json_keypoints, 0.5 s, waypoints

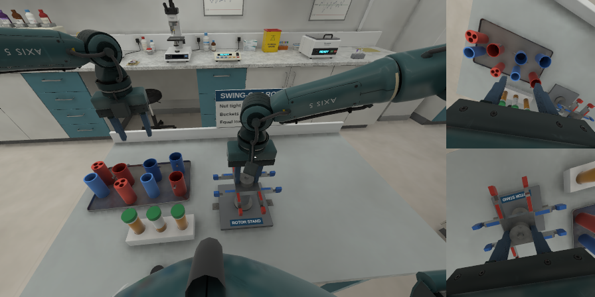R 403 -92 144, 0 0 -100, 0 100 0, 42. L 509 211 235, 0 0 -100, 22 -98 0, 57. Base. Camera 113 -6 521, 74 -5 -67, -7 -100 0
{"right": {"points": [403.0, -92.4, 263.6, 403.0, -123.0, 143.5, 403.3, -61.3, 143.7]}, "left": {"points": [509.1, 211.3, 355.3, 517.4, 174.0, 235.3, 500.8, 248.8, 235.4]}, "base": [0.0, 0.0, 0.000]}

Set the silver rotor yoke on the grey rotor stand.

{"right": {"points": [403.0, -92.4, 259.7, 403.1, -119.1, 139.6, 403.3, -65.3, 139.7]}, "left": {"points": [508.8, 211.4, 355.5, 517.2, 174.0, 235.5, 500.6, 248.9, 235.5]}}
